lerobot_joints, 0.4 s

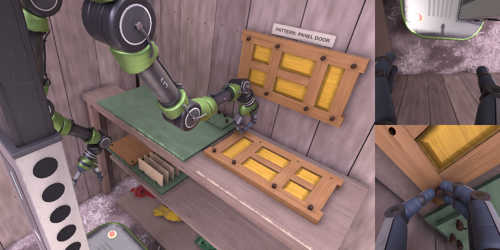R joints 0 28 66 -19 -61 -144, 696 -241 895, -1 6 -100, -86 51 4, 8, tips 0 -12 144, 12 12 145, -12 13 146. L joints 0 -20 68 0 -98 0, 110 221 619, -17 0 -98, -98 0 17, 126, tips 0 75 145, 12 -74 147, -12 -74 147. Torso joints 706. Base. Camera -258 -734 1574, 63 56 -54, 68 -73 5
{"right_j1.pos": -0.3, "right_j2.pos": 28.2, "right_j3.pos": 65.8, "right_j4.pos": -19.0, "right_j5.pos": -60.6, "right_j6.pos": -143.7, "right_grip.pos": 6, "right_thumb_x.pos": 0.0, "right_thumb_y.pos": -12.4, "right_thumb_z.pos": 144.1, "right_index_x.pos": 11.5, "right_index_y.pos": 12.5, "right_index_z.pos": 145.5, "right_middle_x.pos": -11.5, "right_middle_y.pos": 13.1, "right_middle_z.pos": 145.9, "left_j1.pos": -0.3, "left_j2.pos": -20.0, "left_j3.pos": 68.2, "left_j4.pos": 0.1, "left_j5.pos": -98.1, "left_j6.pos": 0.3, "left_grip.pos": 100, "left_thumb_x.pos": 0.0, "left_thumb_y.pos": 75.2, "left_thumb_z.pos": 145.4, "left_index_x.pos": 11.5, "left_index_y.pos": -74.1, "left_index_z.pos": 146.5, "left_middle_x.pos": -11.5, "left_middle_y.pos": -74.1, "left_middle_z.pos": 146.5, "t1.pos": 705.7, "forward.pos": 0.0, "left.pos": 0.0, "turn_left.pos": 0.0}

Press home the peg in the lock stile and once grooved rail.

{"right_j1.pos": -1.0, "right_j2.pos": 27.1, "right_j3.pos": 70.0, "right_j4.pos": -19.9, "right_j5.pos": -63.2, "right_j6.pos": -144.0, "right_grip.pos": 42, "right_thumb_x.pos": 0.0, "right_thumb_y.pos": -34.9, "right_thumb_z.pos": 145.9, "right_index_x.pos": 11.5, "right_index_y.pos": 35.3, "right_index_z.pos": 146.4, "right_middle_x.pos": -11.5, "right_middle_y.pos": 34.5, "right_middle_z.pos": 147.2, "left_j1.pos": -0.3, "left_j2.pos": -20.1, "left_j3.pos": 68.3, "left_j4.pos": 0.1, "left_j5.pos": -98.1, "left_j6.pos": 0.2, "left_grip.pos": 100, "left_thumb_x.pos": 0.0, "left_thumb_y.pos": 75.2, "left_thumb_z.pos": 145.4, "left_index_x.pos": 11.5, "left_index_y.pos": -74.1, "left_index_z.pos": 146.5, "left_middle_x.pos": -11.5, "left_middle_y.pos": -74.1, "left_middle_z.pos": 146.5, "t1.pos": 705.8, "forward.pos": 0.0, "left.pos": 0.0, "turn_left.pos": 0.0}
